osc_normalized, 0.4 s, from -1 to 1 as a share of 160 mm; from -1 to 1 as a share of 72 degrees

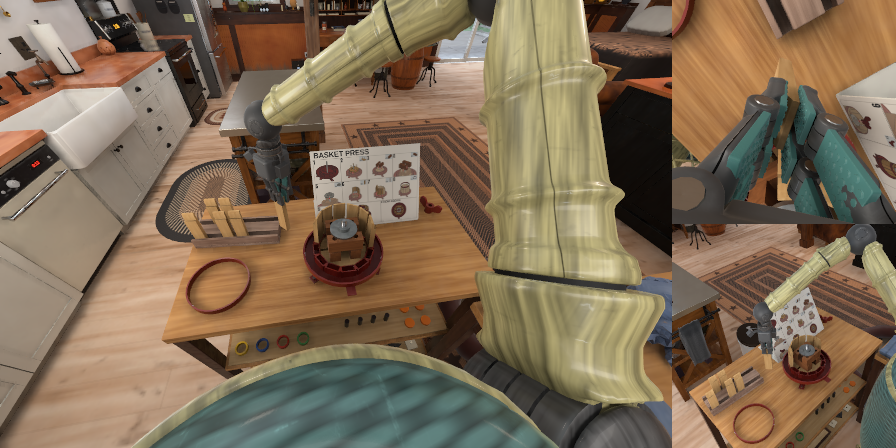R 713 -51 239, 2 1 -100, 52 -86 0, 8. Base. Camera 126 -27 704, 65 -23 -72, -33 -94 0

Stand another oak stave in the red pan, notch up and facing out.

[-0.478, -0.203, -0.001, 0.004, -0.001, -0.440, 0.99, 0.000, 0.000, 0.000]
